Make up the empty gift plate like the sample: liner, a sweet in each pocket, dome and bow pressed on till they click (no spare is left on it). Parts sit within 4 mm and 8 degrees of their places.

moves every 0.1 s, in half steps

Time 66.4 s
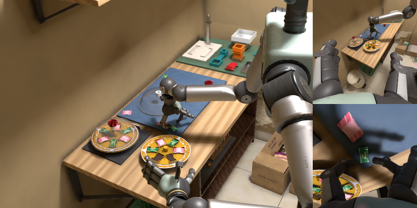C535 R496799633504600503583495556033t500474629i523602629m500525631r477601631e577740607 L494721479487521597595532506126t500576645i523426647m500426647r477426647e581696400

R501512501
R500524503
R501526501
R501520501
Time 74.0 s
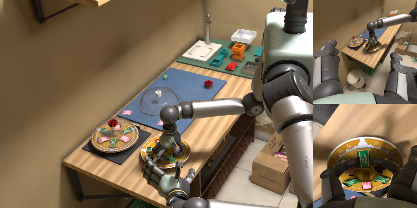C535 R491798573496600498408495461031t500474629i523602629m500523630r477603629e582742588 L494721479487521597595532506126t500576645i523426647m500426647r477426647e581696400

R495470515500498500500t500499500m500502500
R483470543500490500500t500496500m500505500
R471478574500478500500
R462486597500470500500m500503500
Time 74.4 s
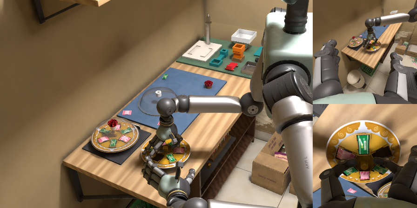C535 R488792582496600498412495453037t500472629i523602629m500527631r477603629e578741587 L494721478487521597595532506126t500576645i523426647m500426647r477426647e581696400

R460492606500466500500
R464496614500462500500
R475498614500462500500
R487496620500462500500
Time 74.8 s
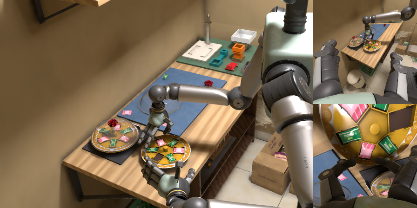C535 R480792607497600497428496431039t500471629i523602629m500528631r477603629e567737595 L493721479486521597595532506126t500576645i523426647m500426647r477426647e581696400

R498498617500464500500
R508500619500464500500
R514504616499464501500
R515516601499468501500
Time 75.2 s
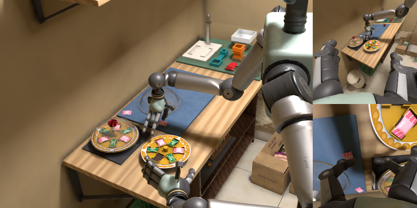C535 R480792632498600496450495414039t500471629i523602629m500528631r477603629e562733607 L494721479486521597595532506126t500576645i523426647m500426647r477426647e581696400

R516526581499474501500e494478572
R511530550500486500500e498482557
R505528520500496500500
R503518506
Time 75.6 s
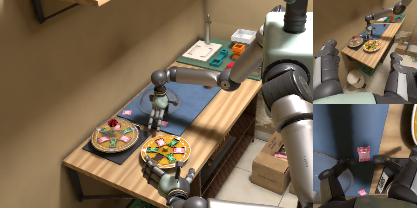C535 R482799644498600495461495408039t500471629i523602629m500528631r477603629e561730618 L494721479486521597595532506126t500576645i523426647m500426647r477426647e581695400

R501504501501500501500
hold
hold
hold
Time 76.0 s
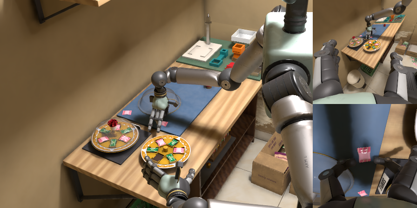C535 R482799644498600495461495408039t500471629i523602629m500528631r477603629e562730619 L494721479487521597595532506126t500576645i523426647m500426647r477426647e581695400

R503512497
R502522496
R503524497
R503518500
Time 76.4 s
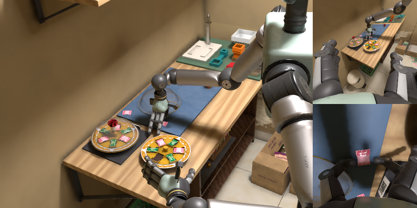C535 R482803643498600495461495408039t500471629i523602629m500528631r477603629e562730620 L494721479487521597595532506126t500576645i523426647m500426647r477426647e581695400

hold
R501502501
hold
Rt500505500m500497500
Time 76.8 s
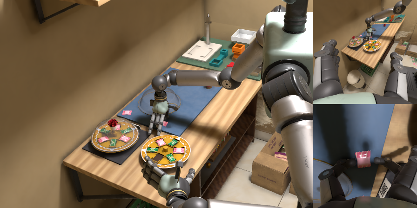C535 R482805643498600495461495408039t500471629i523602629m500528631r477603629e563730621 L494721479487521597595532506126t500576645i523426647m500426647r477426647e581695400

Rt500507500m500495500
Rm500495500
Rm500495500
Rt500497500m500499500
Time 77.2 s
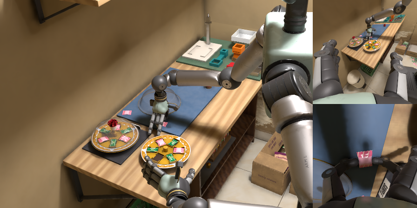C535 R482805643498600495461495408029t500476629i523602629m500523631r477603629e563730621 L494721479487521597595532506126t500576645i523426647m500426647r477426647e581695400

Rt500498499i500498502m500497499r500497502
Rt500499499i500496503r500494505
Rt500502499i500495504m500496499r500494505
Ri500495504r500495504
Rr500494504
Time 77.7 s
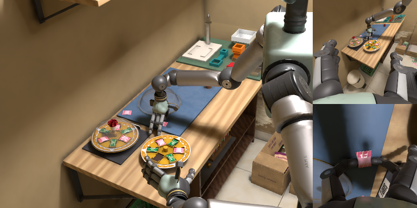C535 R482805643498600495461495408029t500475628i523598633m500521630r477597634e563730620 L494721479487521597595532506126t500576645i523426647m500426647r477426647e581695400

Ri500496503r500495504
R503490500i500496503r500496503
R503474497500502500500i500496503
R499460484500512500500t500502500i500496503
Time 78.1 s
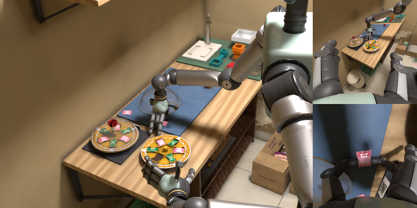C535 R482802643498600495461495408028t500475628i523593636m500521630r477592638e562730619 L494721479487521597595532506126t500576645i523426647m500426647r477426647e581695400

R498450463501530499500m500497499
R499452441500546497500
R498458428502556496500t500503499
R498468422503560497500
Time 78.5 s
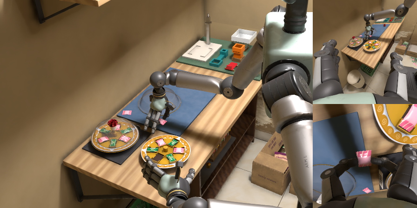C535 R481792631498600496434496425028t500476629i523591638m500521630r477591638e563734606 L494721479487521597595532506126t500576645i523426647m500426647r477426647e581695400

R497474421504562499500
R497478421501562499500
R495480419501562499500
R497484418503562500500
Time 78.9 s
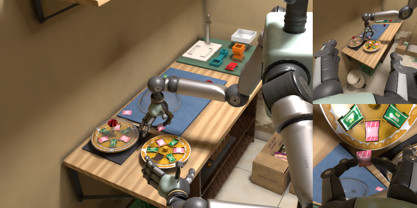C535 R480787613498600499407498464028t500476629i523590638m500521630r477591638e567737596 L494721479487521597595532506126t500576645i523426647m500426647r477426647e581695400

R497488415501562501500
R498492419501562501500
R497496418501562501500
R495500416503562503500
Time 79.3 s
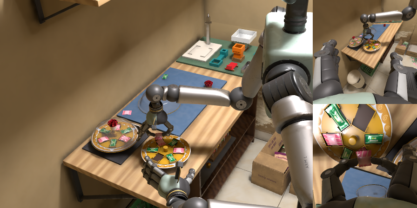C535 R479785597498600501400498505028t500476629i523590638m500521630r477591638e569738592 L494721479487521597595532506126t500576645i523426647m500426647r477426647e581695400

R497506418501562504500
R498518425500560506500
R499532441498552504500
R500538462500536503500
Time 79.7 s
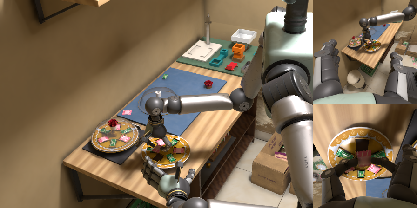C535 R478789578496600503415495552028t500476629i523590638m500521630r477591638e569738591 L494721479487521597595532506126t500576645i523426647m500426647r477426647e581695400

R501536480501518501500
R502524496500506500500
R501510501
hold
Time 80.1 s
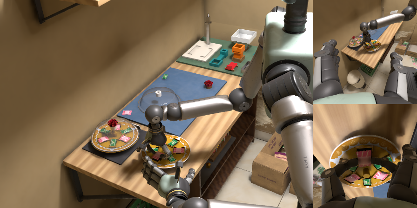C535 R477795575496600504420495559028t500476629i523590638m500521630r477591638e569738591 L494721479487521597595532506126t500576645i523426647m500426647r477426647e581696400

hold
R501506501499500501500
R500512503499502501500
R500512503
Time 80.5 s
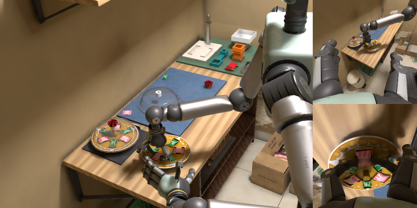C535 R477797575496600503420495560028t500476629i523590638m500521630r477591638e569738590 L494721479487521597595532506126t500576645i523426647m500426647r477426647e581696400

R501510501t500502499m500498499
Rt500501500m500499500
Rt500499500m500501500
R503500503
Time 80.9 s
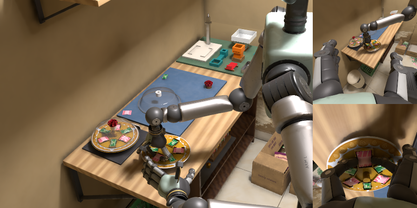C535 R477798575496600503420495560028t500476629i523590638m500521631r477591638e569738590 L494721479487521597595532506126t500576645i523426647m500426647r477426647e581696400

Rt500498500m500501500
Rt500498500m500502500
Rt500496500m500504500
Ri500504497m500505500r500504497
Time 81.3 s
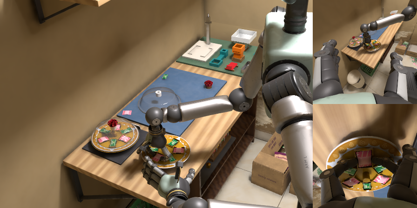C535 R477798576496600503420495560032t500474629i523590638m500523631r477591638e569738590 L494721479487521597595532506126t500576645i523426647m500426647r477426647e581696400

Ri500508494r500507495
Ri500509493m500502500r500509494
Ri500507494r500507495
Ri500505496r500504497
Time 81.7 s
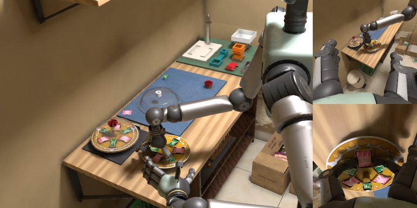C535 R477798576496600503420495560038t500471629i523600631m500527631r477601631e569738590 L494721479487521597595532506126t500576645i523426647m500426647r477426647e581696400

Rr500502498
hold
Ri500501499r500502498
R501496501
R503484503
R507472507t500502500m500498500
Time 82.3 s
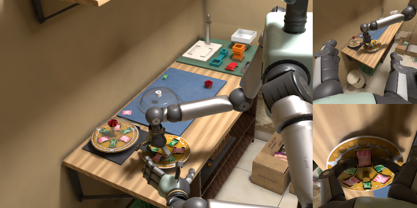C535 R477797576496600503420495560038t500471629i523602629m500527631r477600631e569738591 L494721479487521597595532506126t500576645i523426647m500426647r477426647e581696400

R522468526i500499501r500502498
R538470549t500502500i500497503m500497499r500499500
R552480569t500499500i500501500m500499500r500502498
R559492577t500502499i500499501m500497499r500502498
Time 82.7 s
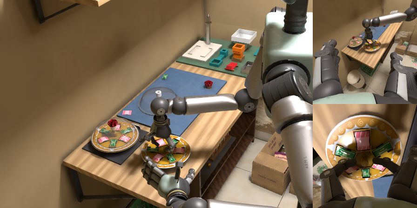C535 R482791583495600503420494560035t500473629i523601630m500525630r477598633e577741593 L494721479487521597595532506126t500576645i523426647m500426647r477426647e581696400

R553502571t500501500i500501499m500500501r500505496
R544510558t500501500m500498500
R529516539m500501501
R514516520t500501500r500503497
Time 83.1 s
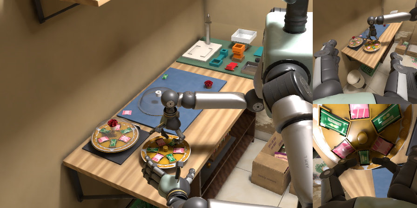C535 R493793598495600503420495560033t500473629i523602629m500523630r477601631e586743596 L494721479487521597595532506126t500576645i523426647m500426647r477426647e581695400

R507510507m500501500
hold
Rr500503497
hold
hold
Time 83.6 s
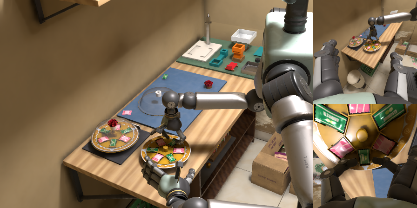C535 R494795599496600503420495560033t500474629i523602629m500524631r477600631e587743596 L494721479487521597595532506126t500576645i523426647m500426647r477426647e581695400

R501508501500498500500
R501516501
R501516501
R501512501
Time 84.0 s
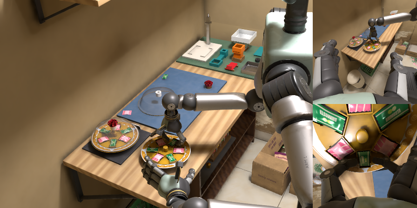C535 R494797599496600503419495559033t500474629i523602629m500524631r477600631e587743596 L494721479487521597595532506126t500576645i523426647m500426647r477426647e581695400

R501508501
hold
hold
Rt500502500m500498500r500503498
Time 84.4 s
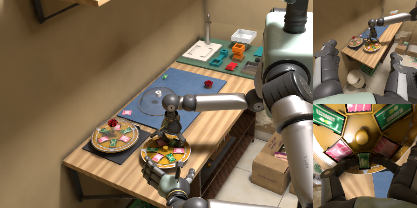C535 R494799599496600503419495559033t500474629i523602629m500524631r477600631e587743596 L494721479487521597595532506126t500576645i523426647m500426647r477426647e581695400

Rt500505500m500495500
hold
Rm500495500
Rt500503500m500495500
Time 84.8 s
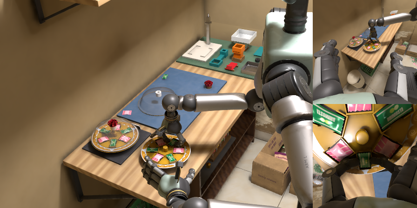C535 R494799599496600503420495559024t500478629i523602629m500520631r477602629e587743596 L494721479487521597595532506126t500576645i523426647m500426647r477426647e581695400

Rm500495500
Rt500499499m500498499r500499501
Rt500500499i500495504m500498498r500495504
Rt500502499i500494505m500496498r500494505
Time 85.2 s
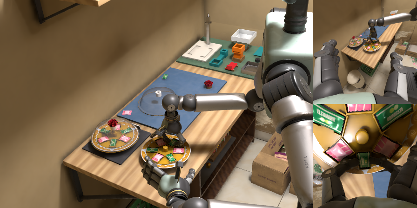C535 R494798599496600503420495559022t500478629i523600631m500517630r477600631e587743596 L494721479487521597595532506126t500576645i523426647m500426647r477426647e581695400

Ri500494505r500494505
Ri500495504m500497500r500494504
Ri500494504r500494504
hold
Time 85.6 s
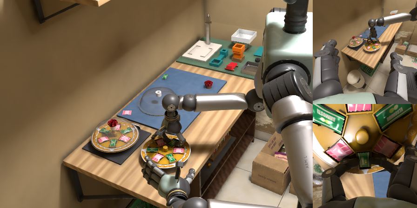C535 R494798599496600503420495559021t500478629i523593636m500517630r477593637e587743596 L494721479487521597595532506126t500576645i523426647m500426647r477426647e581695400

Ri500497502
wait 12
R503500503
R503498503
R504498504500502500500
R504500504m500498499
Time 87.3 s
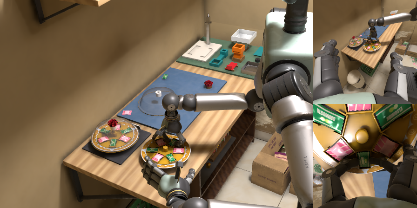C535 R494798599496600503420495559021t500478629i523591638m500517631r477592637e587744596 L494721479487521597595532506126t500576645i523426647m500426647r477426647e581695400

Rt500501500m500499500
Rt500499500m500501500
hold
Rt500498500m500502500
Rt500496500i500505497m500505500r500504497
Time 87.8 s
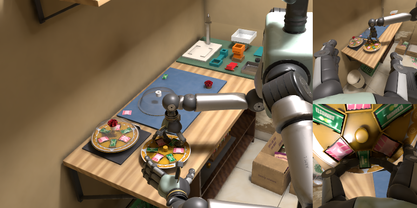C535 R494798599496600503420495560023t500478629i523591638m500518631r477592637e587744596 L494721479487521597595532506126t500576645i523426647m500426647r477426647e581695400

Ri500508494m500506500r500508495
Rt500498500i500508494r500508494
Ri500506495r500506495
Rr500504497
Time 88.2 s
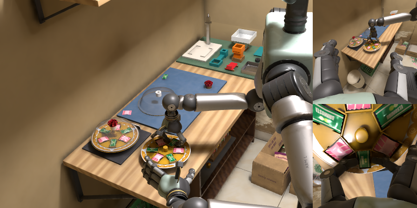C535 R494798599496600503420495560031t500475629i523600632m500523631r477599632e587744596 L494721479487521597595532506126t500576645i523426647m500426647r477426647e581695400

Ri500502498
hold
Ri500501499
Ri500501499
hold
R501498501
R501488501
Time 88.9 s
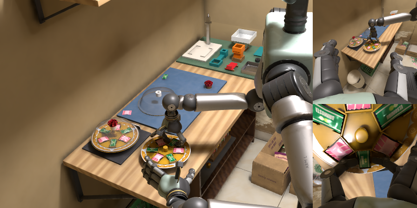C535 R494798599496600503420495560032t500474629i523602629m500524631r477602630e587744596 L494721479487521597595532506126t500576645i523426647m500426647r477426647e581695400

R503476500
R503462500
R501454501
R501460501
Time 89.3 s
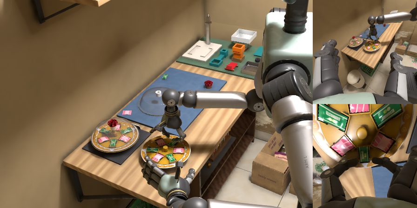C535 R494791599496600503420495560032t500474629i523602629m500524631r477602630e586743596 L494721479487521597595532506126t500576645i523426647m500426647r477426647e581695400

R501470501
R501484501
hold
hold
hold
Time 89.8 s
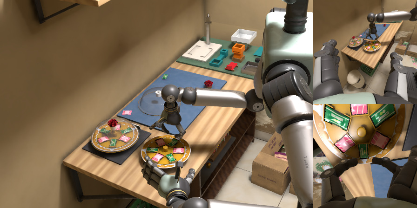C535 R494787599496600503420495560032t500474629i523602629m500524631r477602630e586743596 L494721479487521597595532506126t500576645i523426647m500426647r477426647e581695400

Rt500495506m500506505
Rt500481515m500521515
Rt500465517m500538516
Rt500457510m500542509
